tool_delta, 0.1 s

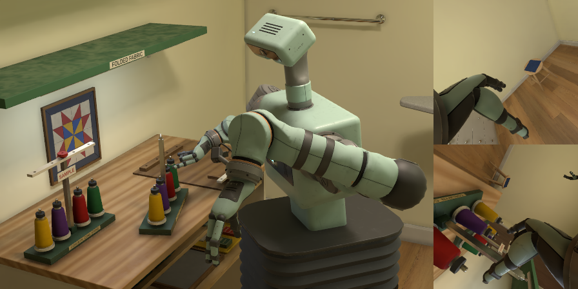R -146 760 1935, -94 33 12, -12 3 -99, 61, tips 12 -11 103, 13 89 104, 5 37 66. L -2 554 1004, 0 100 0, 46 0 89, 81, tips 13 10 103, 18 -89 104, 3 -90 105. Base. Camera 948, -1 34 94, 100 3 0

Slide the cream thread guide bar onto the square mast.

R500500500500500500501t500500501i500499500m500500497 L500500500500500500500 B500500500
